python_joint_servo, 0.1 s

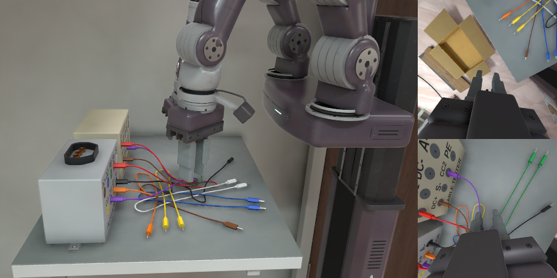R joints -12 23 43 103 -79 19 149, 398 -187 132, 17 -29 -94, -86 -50 0, 25. L joints 23 19 16 117 7 27 -75, 373 309 235, 4 -4 -100, -72 -70 0, 25. Torso joints 861. Base. Camera 416 929 524, -11 -93 -34, -99 10 4
right.servo_j([-0.217, 0.402, 0.753, 1.804, -1.376, 0.336, 2.607])
right.gripper.move(0.025)
left.servo_j([0.402, 0.333, 0.287, 2.039, 0.115, 0.465, -1.306])
left.gripper.move(0.025)
torso.move(0.861)
base.move(0.000, 0.000, 0.000)

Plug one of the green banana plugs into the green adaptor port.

right.servo_j([-0.007, 0.387, 0.790, 1.785, -1.357, 0.340, 2.613])
left.servo_j([0.401, 0.333, 0.287, 2.040, 0.113, 0.465, -1.304])
